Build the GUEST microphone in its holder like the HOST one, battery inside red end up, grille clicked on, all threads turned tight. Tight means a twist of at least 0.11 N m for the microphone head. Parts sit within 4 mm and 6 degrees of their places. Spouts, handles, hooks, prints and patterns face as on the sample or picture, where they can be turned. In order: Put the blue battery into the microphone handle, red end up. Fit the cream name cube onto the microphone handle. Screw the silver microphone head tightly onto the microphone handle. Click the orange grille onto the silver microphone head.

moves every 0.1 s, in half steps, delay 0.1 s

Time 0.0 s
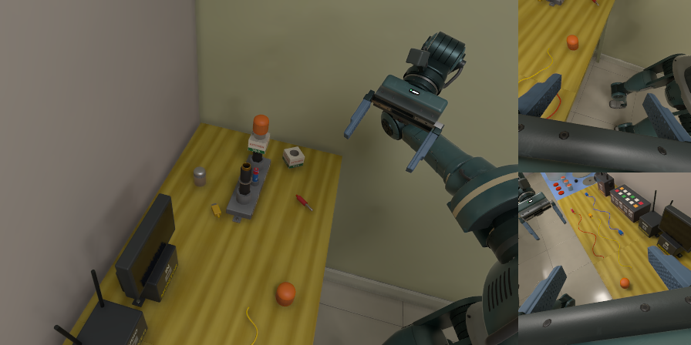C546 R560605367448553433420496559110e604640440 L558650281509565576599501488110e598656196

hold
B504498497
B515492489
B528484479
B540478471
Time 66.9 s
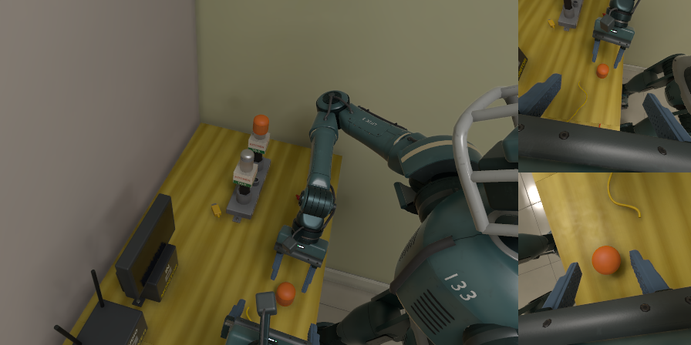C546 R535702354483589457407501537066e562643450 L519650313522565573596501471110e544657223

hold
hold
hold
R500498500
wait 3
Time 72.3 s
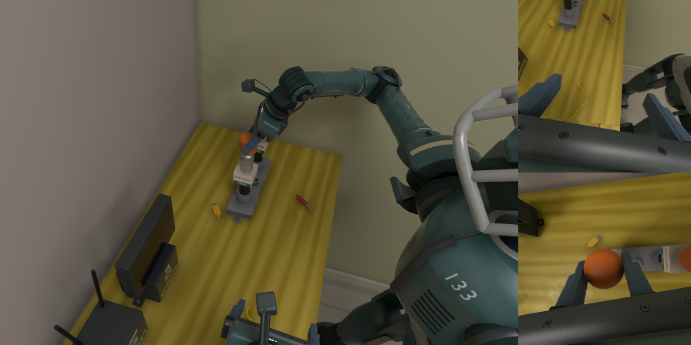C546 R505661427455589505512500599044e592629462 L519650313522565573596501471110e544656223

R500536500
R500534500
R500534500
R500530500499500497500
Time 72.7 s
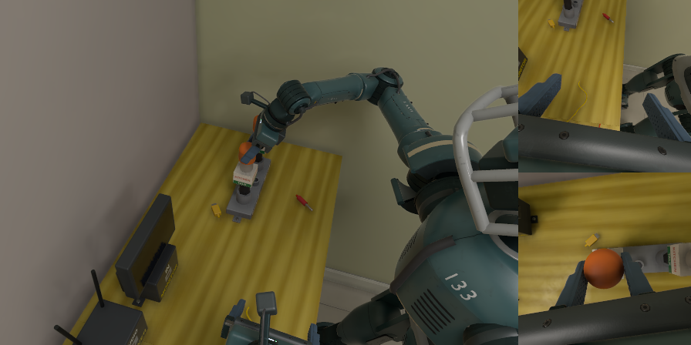C546 R505668427455589505512500599044e594630462 L519650313522565573596501471110e544656223

R500526500
R502532501499500494500
R502536501
R500536500
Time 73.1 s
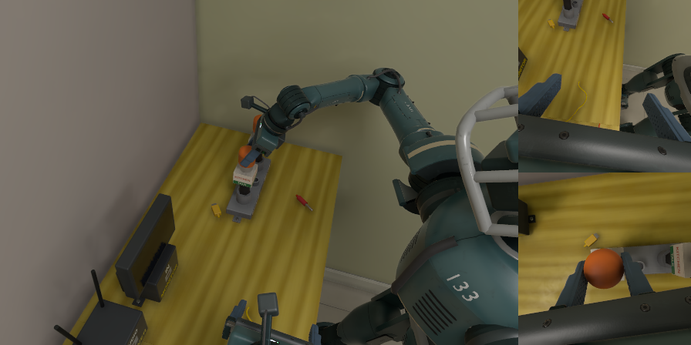C546 R505671427455589505512500599044e594631462 L520650312521565573596501471110e544656223

R500534500
R500528500
R500518500499500494500
R500504500
R503490499499500497500
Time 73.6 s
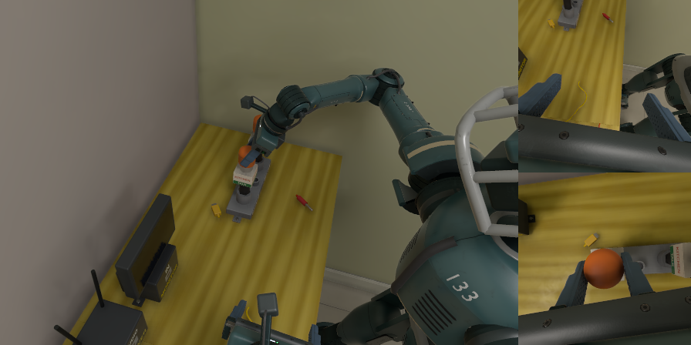C546 R505671427455589505512500599044e594631462 L520650313521565573596501471110e544657223

R503482499
R501478498500500500500
R501484498
hold
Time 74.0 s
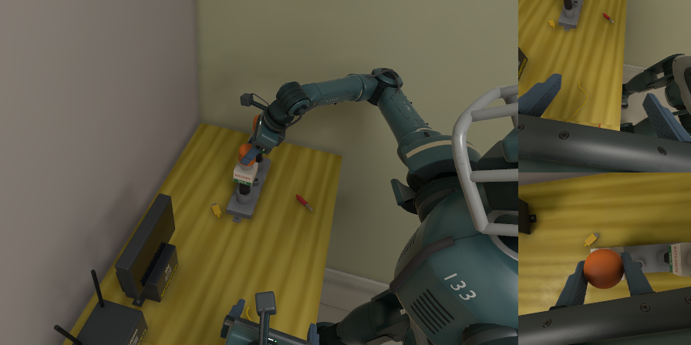C546 R505669427456590505512500599044e594631462 L519650313522565573596501471110e544657223

hold
hold
R500500500
R500504500
R500508500
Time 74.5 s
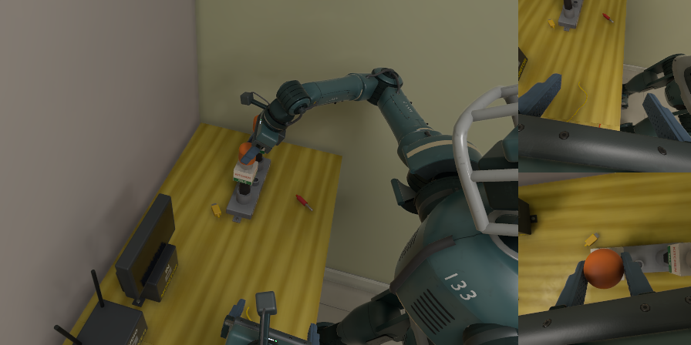C546 R505669427456590505512500599044e594630462 L519650313522565573596501471110e544656223

R501510498
R503510499
R500508500500500500518
R500504500
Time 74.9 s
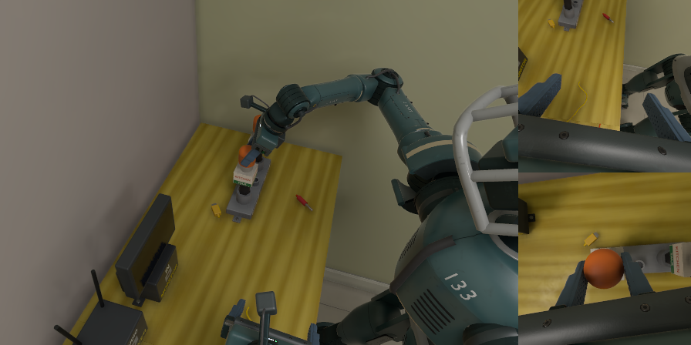C546 R505671427456589505511500599044e594631462 L519650313522565573596501471110e544656223

hold
hold
hold
R503492499
R506482499
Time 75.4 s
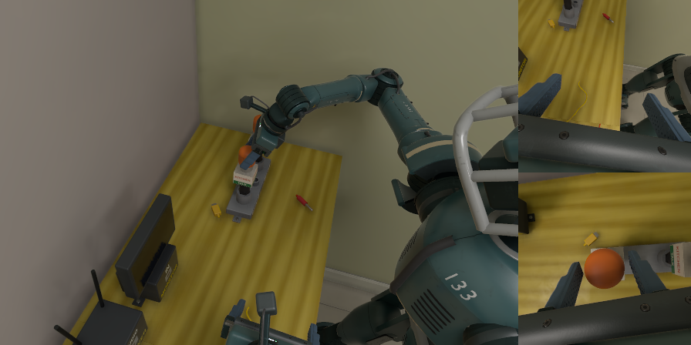C546 R505671427456590505512500599062e594631462 L519650313522565573596501471110e544656223

R508466498
R513456499
R523452494
R536454486
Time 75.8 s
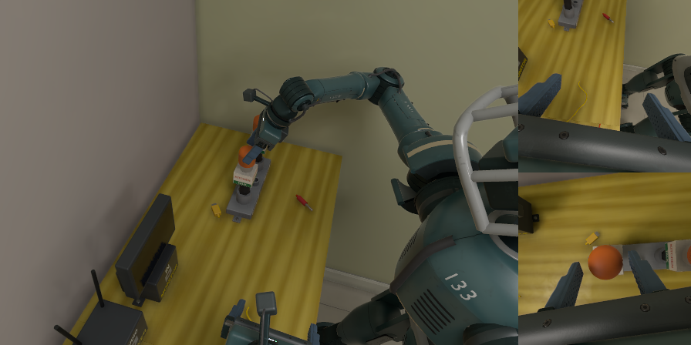C546 R507664427456590505512500599062e594630462 L519650313522565573596501471110e544656223

R549466478
R557480473
R549490478
R535496485
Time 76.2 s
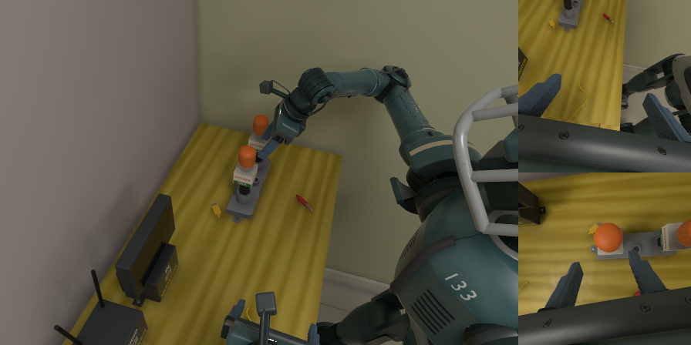C546 R517657423456589505512500599062e599629463 L519650313522565573596501471110e544657223

R517502492
hold
hold
hold
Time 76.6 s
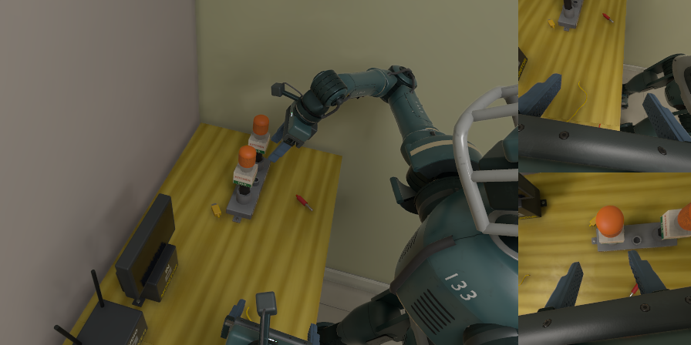C546 R522656421456590505512500599062e602629463 L519650313522565573596501471110e544657223

hold
hold
hold
hold
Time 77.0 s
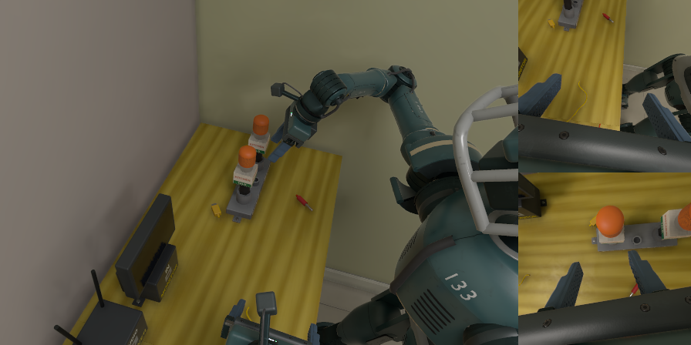C546 R522656421456590505512500599062e602629463 L519650313522565573596501471110e544656223

hold
hold
hold
hold
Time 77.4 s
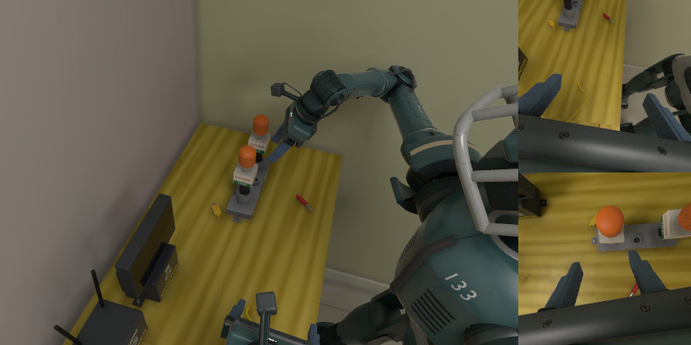C546 R521657421456590505512500599062e602629463 L519650313522565573596501471110e544656223

done
